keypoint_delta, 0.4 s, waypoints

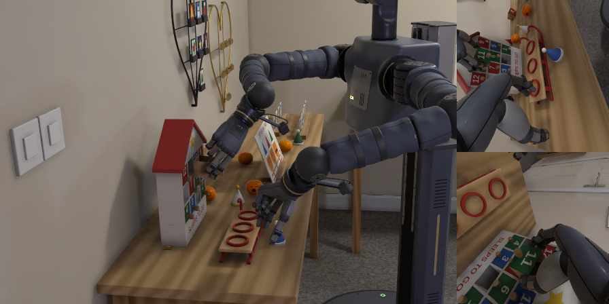R -58 472 1449, -62 73 29, -21 20 -96, 47, tips 14 14 124, 24 77 125, 6 75 125, -10 42 56, -21 41 51. L 70 561 1229, -41 91 -9, 21 0 -98, 72, tips 15 -3 124, 24 -90 126, 6 -90 126, -10 -40 66, -21 -39 59. Base. Camera 667, -1 29 96, 100 4 0

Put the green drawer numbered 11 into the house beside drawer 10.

R488506505492501481499493509t501519497i499492499m500490497r500500500l501499501 L500500500501500496499500505t500500500i500500500m500500500l499500500 B500500500
